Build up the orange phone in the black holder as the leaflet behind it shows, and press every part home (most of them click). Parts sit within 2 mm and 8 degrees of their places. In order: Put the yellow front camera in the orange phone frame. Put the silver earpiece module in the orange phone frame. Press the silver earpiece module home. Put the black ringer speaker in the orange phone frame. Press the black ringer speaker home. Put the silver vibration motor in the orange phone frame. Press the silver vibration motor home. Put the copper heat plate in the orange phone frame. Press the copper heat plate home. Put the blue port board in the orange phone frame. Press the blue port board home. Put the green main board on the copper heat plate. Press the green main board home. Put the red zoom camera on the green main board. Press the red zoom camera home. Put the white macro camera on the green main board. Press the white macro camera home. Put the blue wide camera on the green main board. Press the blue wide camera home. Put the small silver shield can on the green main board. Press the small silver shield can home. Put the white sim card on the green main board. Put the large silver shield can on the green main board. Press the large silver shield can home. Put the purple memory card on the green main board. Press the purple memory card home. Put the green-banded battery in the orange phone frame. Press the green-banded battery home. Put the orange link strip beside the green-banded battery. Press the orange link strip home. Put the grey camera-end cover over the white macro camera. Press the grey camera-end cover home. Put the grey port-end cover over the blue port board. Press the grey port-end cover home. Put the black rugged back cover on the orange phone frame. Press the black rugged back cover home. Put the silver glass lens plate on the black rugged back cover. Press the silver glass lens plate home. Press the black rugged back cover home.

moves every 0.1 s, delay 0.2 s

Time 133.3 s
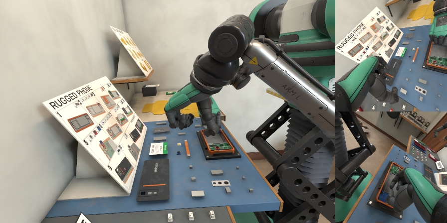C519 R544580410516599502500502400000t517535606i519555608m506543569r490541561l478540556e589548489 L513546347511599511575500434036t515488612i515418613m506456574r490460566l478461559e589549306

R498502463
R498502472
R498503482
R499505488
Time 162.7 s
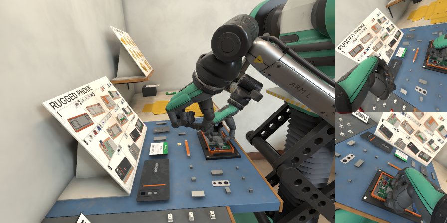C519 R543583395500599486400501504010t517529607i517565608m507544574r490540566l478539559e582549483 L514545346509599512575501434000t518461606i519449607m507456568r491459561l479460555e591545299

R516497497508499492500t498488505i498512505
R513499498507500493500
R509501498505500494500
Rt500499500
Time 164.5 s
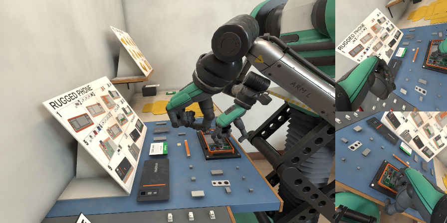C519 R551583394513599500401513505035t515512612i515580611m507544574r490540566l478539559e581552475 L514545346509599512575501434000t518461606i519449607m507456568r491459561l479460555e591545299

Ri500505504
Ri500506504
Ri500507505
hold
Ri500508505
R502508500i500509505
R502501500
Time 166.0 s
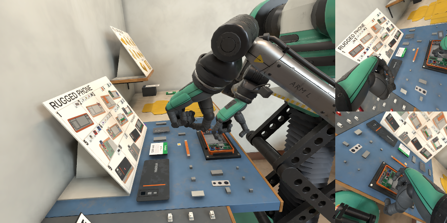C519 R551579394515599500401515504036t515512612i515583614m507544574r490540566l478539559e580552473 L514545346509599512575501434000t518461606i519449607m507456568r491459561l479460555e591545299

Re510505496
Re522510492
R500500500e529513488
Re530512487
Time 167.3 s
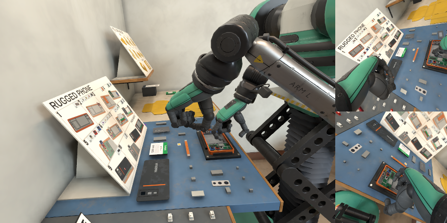C519 R551579394515599500401515504036t515512612i515582613m507544574r490540566l478539559e594557469 L514545346509599512575501433000t518461606i519449607m507456568r491459561l479460555e590546300

R475495528498489502500 L495517532499511500500t500509501i499488501m500501504e487505515
R469499536497487502500 L494521539500514500500i499492501m500501503r499500502
R465498540496485502500 L494524545501517500500t500503500m500500502l500500501
R465493543496484502500 L494526547500518500500r500500502
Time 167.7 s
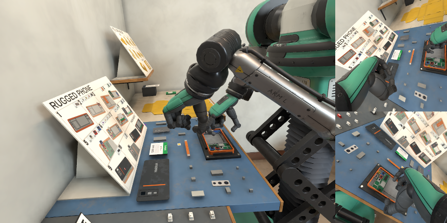C519 R543576402513599500401513491036t515512612i515582613m507544574r490540566l478539559e592553481 L512551357511599510565500424006t518469607i518438608m507457572r491459563l479461559e585547305

R467486544496484503500 L494526548500518501500r500500502
R472478543496484503500 L494526548500517501500
R477471542496484502500 L494525548501517501500
R480466541496484501500 L493525547500518500500
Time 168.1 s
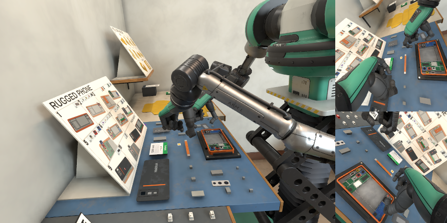C519 R529572419510599497406509468036t515512612i515582613m507544574r490540566l478539559e591540500 L509562376514599507543500410009t518470607i518436608m507457574r490459565l478461559e576548314

R481465540495484501500 L493525547500518500500
R481465539495484500500 L494524544500516501500
R482466537495485500500 L495522539501514501500
R485470532496487500500 L496520530501512501500e483491518
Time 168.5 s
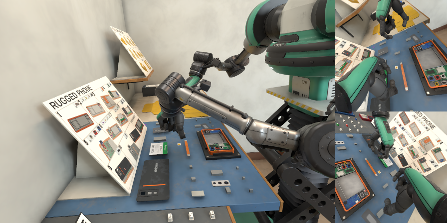C519 R520558435509599494415505447036t515512612i515582613m507544574r490540566l478539559e592524513 L505572395516599502520499402009t518470607i518436608m507457574r490459566l478461559e566547327

R488476525497489500500 L497517522501509500500e484489509
R493486514498493500500 L498515512500507501500e488491503
L499513505501505501500e494495501
R501500501 L500508501e498498499
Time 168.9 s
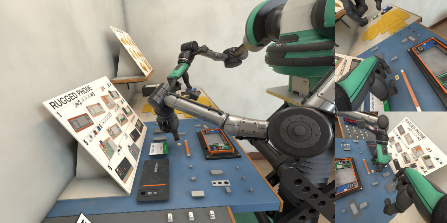C519 R513547447511599490426502433036t515512612i515582613m507544574r490540566l478539559e591518516 L503580407516599500504500400009t518470607i518436608m507457574r490459566l478461559e559543333

hold
L501499500500500500500
hold
L501501500
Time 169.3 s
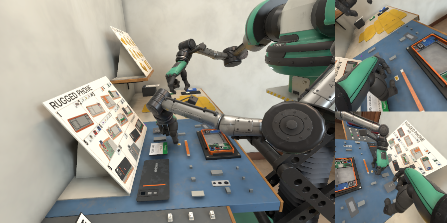C519 R513546447511599490427501432036t515512612i515582613m507544574r490540566l478539559e591518517 L503583408515599500501500400009t518470607i518436608m507457574r490459566l478461559e559542333

R500500499 L503504500
L506508499
L506510499500500499500
L505510500
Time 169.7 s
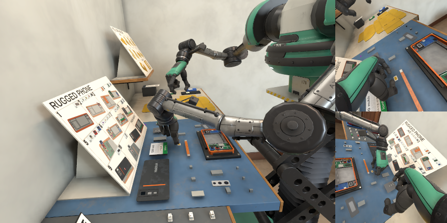C519 R513546447511599490426501432036t515512612i515582613m507544574r490540566l478539559e591518516 L504585407515599500501500400009t518470607i518436608m507457574r490459566l478461559e560543332

L503508501
L501506500
L500504500
hold
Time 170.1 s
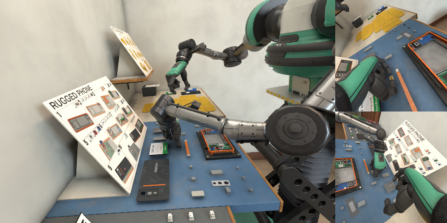C519 R513546447511599490426501432036t515512612i515582613m507544574r490540566l478539559e591518516 L506588408516599500501500400009t518470607i518436608m507457574r490459566l478461559e561544332

hold
Li500499500
Lt500497500i500503500
Lt500495500i500505500
hold
Li501505500
L501501499t500501500i500501500
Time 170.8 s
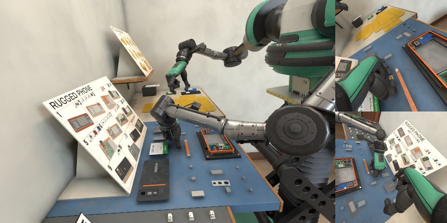C519 R513546447511599490426501432036t515512612i515582613m507544574r490540566l478539559e591518516 L506588408516599500501500400004t518467606i518440608m507457574r490459566l478461559e561544332

Lt500500499i500502499m500500499r500500499l501500499
L500501499m500500497r500500497l501500498
L500498499t500498499i500503499l501500497
L500494499m500500497r500500497
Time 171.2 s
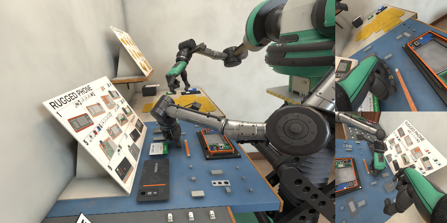C519 R513546447511599490426501432036t515512612i515582613m507544574r490540566l478539559e591518516 L506588408516599500501500400003t518467606i518441608m507457573r490459565l479461559e561544332

L500491500m500500498l500500498
L500489500m500499498r500499498l500499498
L500488500
L500488500
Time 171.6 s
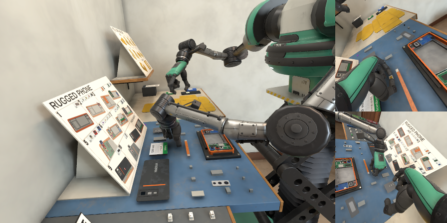C519 R513546447511599490426501432036t515512612i515582613m507544574r490540566l478539559e591518516 L506586407516599500501500400003t518467606i518441608m507457570r490460562l479460556e561544332

L500491500
hold
hold
hold
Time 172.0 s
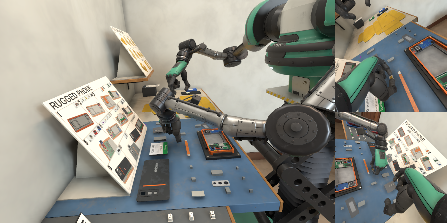C519 R513546447511599490426501432036t515512612i515582613m507544574r490540566l478539559e591518516 L506582407516599500500500400003t518467606i518441608m507456569r490459561l479460555e560543331

L504495498
L510491495
L520491489
L529495485
L537498480501500500500
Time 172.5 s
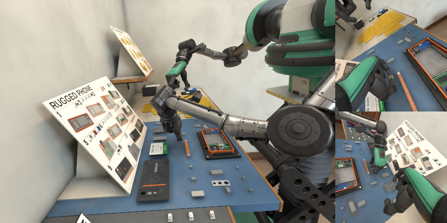C519 R513546447511599490426501432036t515512612i515582613m507544574r490540566l478539559e591518516 L508580406516599500501500400003t518467606i518441608m507456569r490459561l479460555e562544328

L542499478
L545500476
L544500477
L539500479
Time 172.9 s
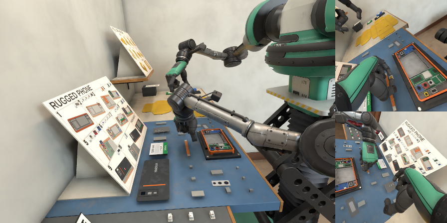C519 R513546447511599490426501432036t515512612i515582613m507544574r490540566l478539559e591518516 L524579399515599501501501400003t518467606i518441608m507456569r490459561l479460555e575548315

L533501483
L525501487
L519502490
L513503492
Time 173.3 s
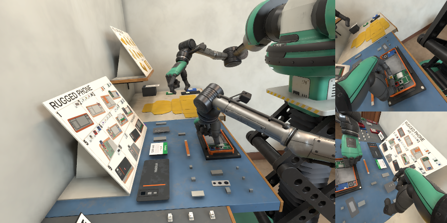C519 R513546447511599490426501432036t515512612i515582613m507544574r490540566l478539559e591518516 L539579391515599501501501400003t518467606i518441608m507456569r490459561l479460555e586548305

L509504495
L504503498
hold
hold
